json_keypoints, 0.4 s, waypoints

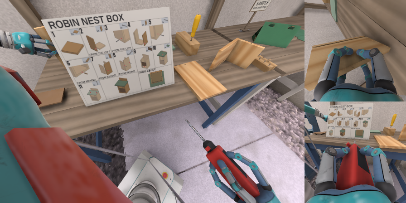R 262 -96 914, 40 92 0, 65 -28 -71, 34, tips 0 -24 122, 22 0 122, 0 23 122, -26 0 122. L 271 712 965, 83 -17 -53, -51 -62 -60, 16, tips 0 14 121, 16 0 122, 0 -16 123, -16 0 122. Base. Head 35 55. Camera 135 42 1224, 47 33 -82, 57 -82 0
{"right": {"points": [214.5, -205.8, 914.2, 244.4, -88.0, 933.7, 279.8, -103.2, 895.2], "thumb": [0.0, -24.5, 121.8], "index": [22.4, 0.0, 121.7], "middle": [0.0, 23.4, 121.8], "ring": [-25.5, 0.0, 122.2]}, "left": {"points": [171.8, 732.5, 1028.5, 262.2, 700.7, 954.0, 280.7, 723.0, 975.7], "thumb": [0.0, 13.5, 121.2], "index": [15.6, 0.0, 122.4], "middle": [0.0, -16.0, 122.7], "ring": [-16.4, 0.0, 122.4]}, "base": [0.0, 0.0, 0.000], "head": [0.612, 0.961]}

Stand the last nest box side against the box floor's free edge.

{"right": {"points": [214.1, -205.9, 914.5, 248.8, -90.2, 929.3, 274.7, -101.3, 900.8], "thumb": [0.0, 14.6, 90.1], "index": [-24.7, 1.0, 72.7], "middle": [-2.0, -24.6, 71.8], "ring": [24.5, 1.0, 70.2]}, "left": {"points": [171.5, 732.7, 1062.6, 265.8, 705.4, 992.8, 276.6, 718.6, 1005.5], "thumb": [0.0, -20.3, 89.2], "index": [-30.2, 0.0, 66.6], "middle": [0.0, 29.8, 65.8], "ring": [28.4, 0.0, 67.8]}, "base": [-0.3, 0.0, 0.000], "head": [0.605, 0.957]}
